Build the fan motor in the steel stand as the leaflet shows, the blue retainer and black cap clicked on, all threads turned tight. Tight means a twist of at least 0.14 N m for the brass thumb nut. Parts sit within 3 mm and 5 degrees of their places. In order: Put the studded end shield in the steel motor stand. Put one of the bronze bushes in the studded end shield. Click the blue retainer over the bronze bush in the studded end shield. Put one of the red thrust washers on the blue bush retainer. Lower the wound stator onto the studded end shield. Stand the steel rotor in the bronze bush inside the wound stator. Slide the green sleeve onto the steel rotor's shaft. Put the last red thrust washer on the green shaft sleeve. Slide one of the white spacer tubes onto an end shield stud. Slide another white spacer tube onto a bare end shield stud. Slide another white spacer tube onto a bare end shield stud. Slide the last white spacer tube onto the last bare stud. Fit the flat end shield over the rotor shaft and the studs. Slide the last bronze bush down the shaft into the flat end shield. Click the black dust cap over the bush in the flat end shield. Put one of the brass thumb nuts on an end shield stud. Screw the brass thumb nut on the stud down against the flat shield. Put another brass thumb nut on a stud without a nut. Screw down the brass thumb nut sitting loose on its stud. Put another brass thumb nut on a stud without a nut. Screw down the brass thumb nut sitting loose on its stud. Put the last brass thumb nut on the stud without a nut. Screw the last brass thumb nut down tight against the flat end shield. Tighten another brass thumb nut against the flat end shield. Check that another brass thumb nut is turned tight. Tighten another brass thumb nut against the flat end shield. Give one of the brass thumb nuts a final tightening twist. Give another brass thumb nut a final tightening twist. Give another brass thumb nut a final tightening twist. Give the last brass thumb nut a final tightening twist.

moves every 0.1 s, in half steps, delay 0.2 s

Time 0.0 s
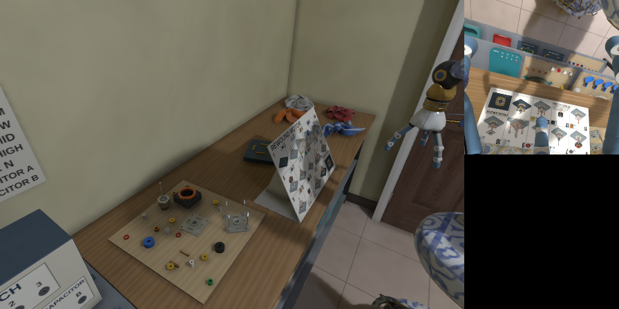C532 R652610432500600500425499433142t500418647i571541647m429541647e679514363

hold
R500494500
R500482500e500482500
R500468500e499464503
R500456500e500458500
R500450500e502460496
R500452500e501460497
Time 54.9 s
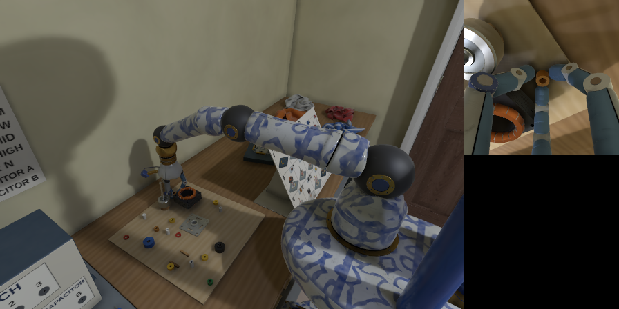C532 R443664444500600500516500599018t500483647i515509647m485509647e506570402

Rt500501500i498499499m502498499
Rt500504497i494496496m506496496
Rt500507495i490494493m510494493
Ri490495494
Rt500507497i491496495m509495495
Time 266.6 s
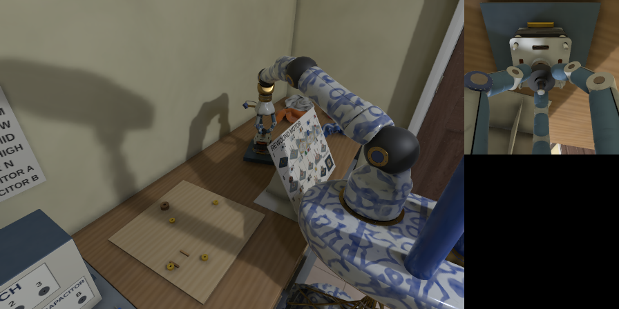C532 R538637526501600500572500569026t500478646i518510646m481510646e554551450

R500508500
R500508500
R500510498
R500512498
R500510500
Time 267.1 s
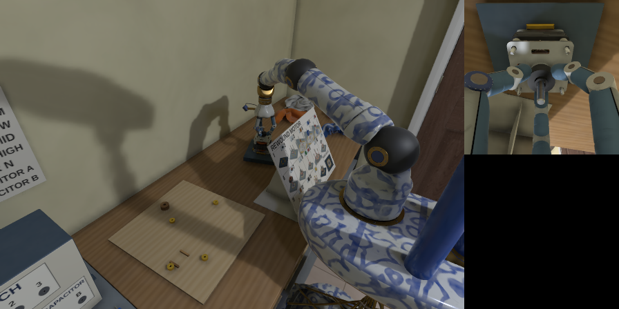C532 R538641526500600500573500569026t500478646i518510646m481510646e554552450

R500506500
hold
hold
Rt500514494i482490490m518489490
Rt500525487i469482478m531482478
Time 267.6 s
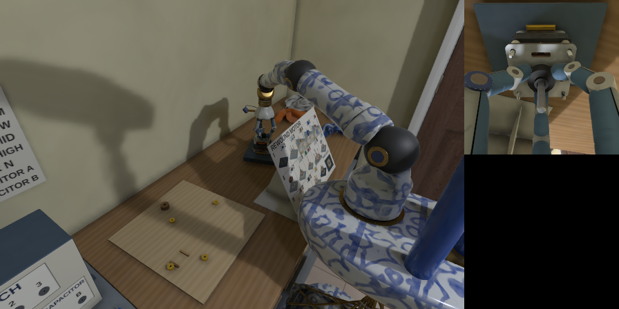C532 R538643525500600500573500569026t500478646i518510646m481510646e554553450

R500502500t500535477i459477462m541476462
R500506500
R500508500
R500508500m541475462
R500512500i461477464
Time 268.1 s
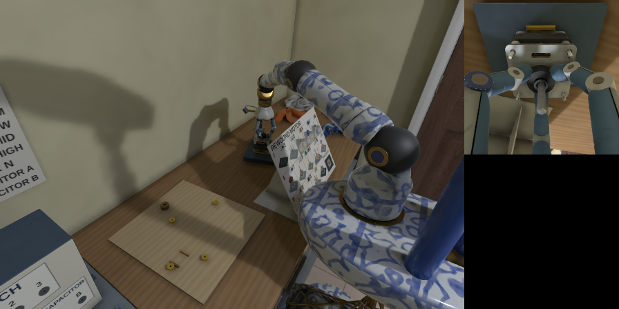C532 R538643525500600500573500569024t500480645i517509645m482510646e554553450

R500514500
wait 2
R502508500t500529483i465479472m537477470
R502504500t500525487i470482478m532480476
R500500500t500522489i473484482m529482480
R500496500t500520490i475486484m526483482
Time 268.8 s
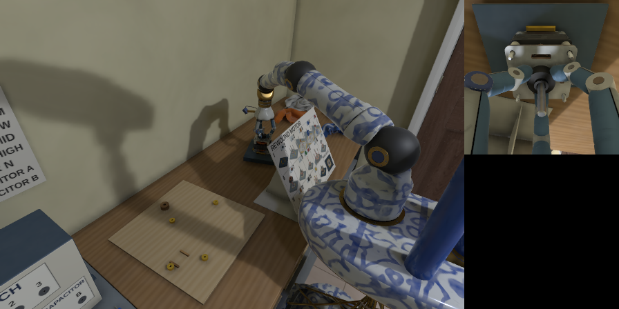C532 R538643525500600500572500569024t500480645i517510645m482510646e554554451

R500494500t500517493i479488488m523485486
R500490500t500514494i482490490m520487489
hold
Rt500516493
hold
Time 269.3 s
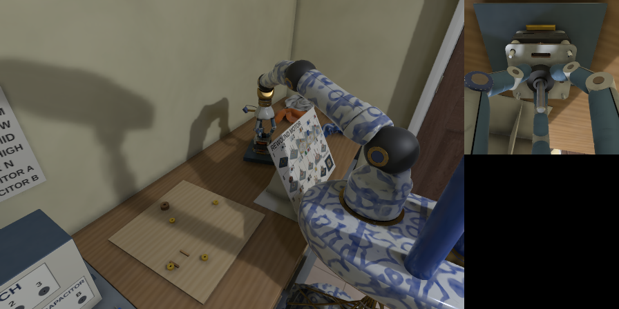C532 R538642525500600500573500569025t500478646i517509646m481509646e554553450

hold
R500502500
R500504500
R500504500
R500504500
hold
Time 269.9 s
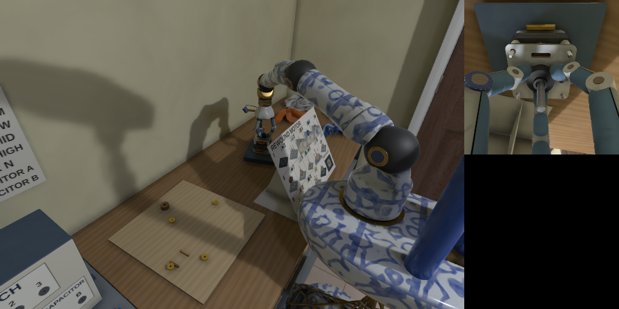C532 R538642525501600500572500569025t500478646i517509646m481509646e554553450

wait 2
Rt500508497i491495496m511494495
Rt500500499i499500500m501500500
Rt500499500i501500500m499500500
Rt500498500i501500500m499500500
Rt500498500i501501499m499500499
Rt500497500i502501500m498501500
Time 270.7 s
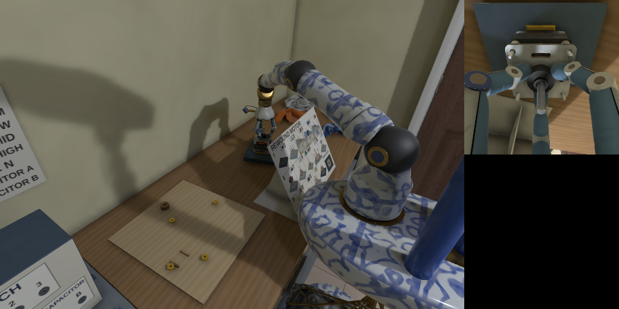C532 R538643526500600500573500569030t500477646i519510646m479511647e554553450

Ri503502500m497501500
Ri502501500
Ri502501500m499501500
Ri502501500m500501500
R500500500
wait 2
R500478500t500502500i498499500m503499499
R500452498t500504500i496498500m504498499
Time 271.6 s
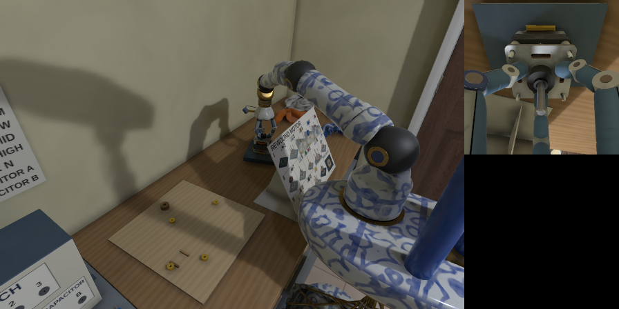C532 R538643526500600500573500569037t500474646i523513646m477513647e554553450

R495432488t500504500m504499500
R487426476t500502499i497499499m504498499
R471450450t500501500i499500500m501500500e474442455
R457482422t500502499i498499499m502499499e461442441
R451504412t500505499i494496498m506497498e462448437
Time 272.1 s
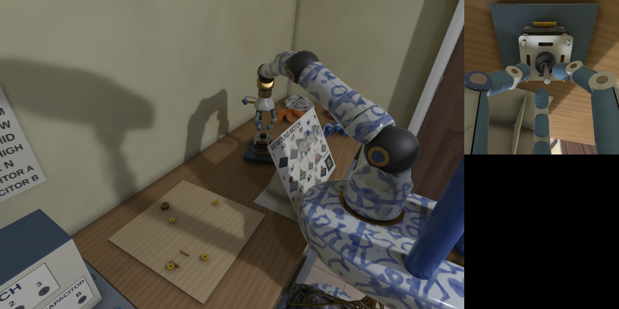C532 R536630523500600500573500569029t500478646i519511646m481511646e553544446

R450516410t500500501i500500501m499500501e467460441
R450520410t500501500i499499500m501499500e470466443
R448518409t500497501i503502501m497502501e472472444
R450518410i502501501e474476446
R450520410m498501501e476480447
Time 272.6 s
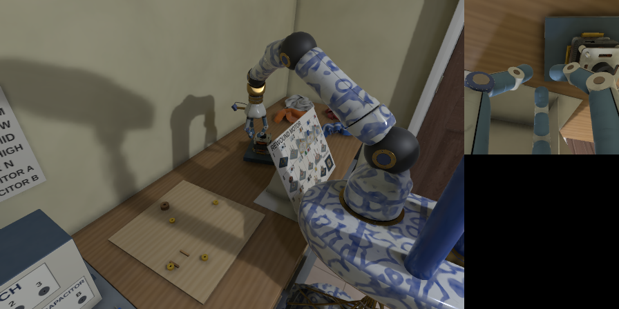C532 R525630502500600501573499569023t500480646i517510646m483510646e544530430

R450520410e476484447
R450518410e477488449
R450518410e477490449
R450520410498500501500e479492450
R449520412
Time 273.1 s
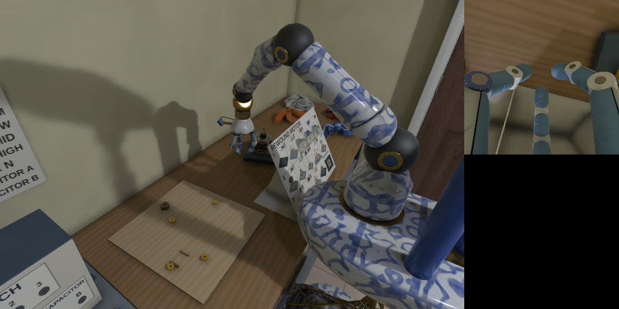C532 R509636474501600500573499569028t500478646i519511647m481511647e537525414

R451518412
R450518410500500500500
R451520412
R453528415
R455538421
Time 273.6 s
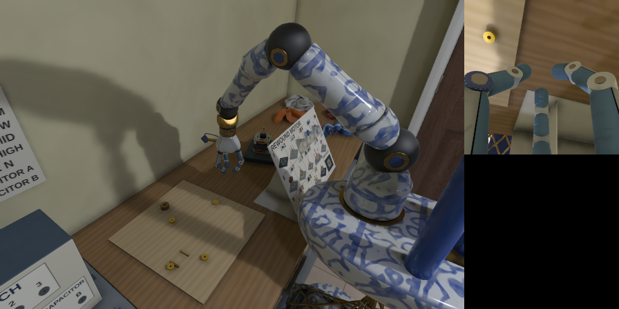C532 R497641451500600500573500569028t500478647i519511647m481511647e531524400

R468552443
R483558469
R491552486
R499538496
R500520500
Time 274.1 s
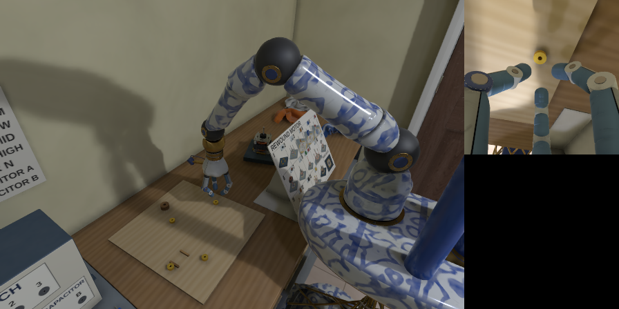C532 R486652432501600500573500569028t500478647i519511647m481511647e524531392

hold
hold
hold
R497510503
R495522505
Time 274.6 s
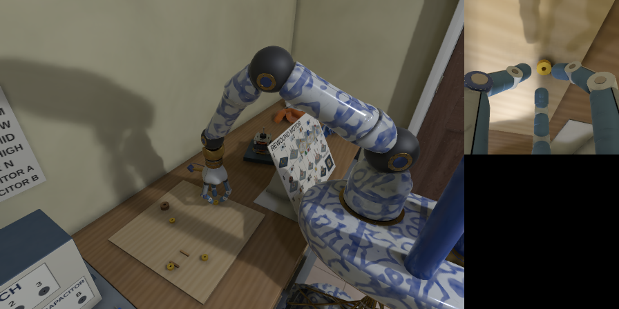C532 R485659430500600500573500569028t500478647i519511647m481511647e522534393

R495522503
R500516502
R500510500
R500506500
R500504500
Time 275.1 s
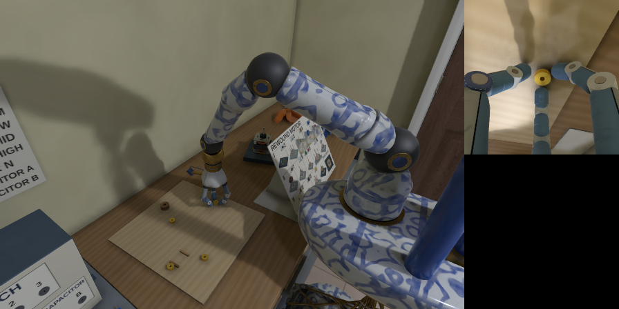C532 R484663431500600500573500569028t500478647i519511647m481511647e520537394

hold
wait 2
Rt500505500i495498500m505497500
hold
Rt500505500i495497500m505497500
Rt500505500i495497500m505497500
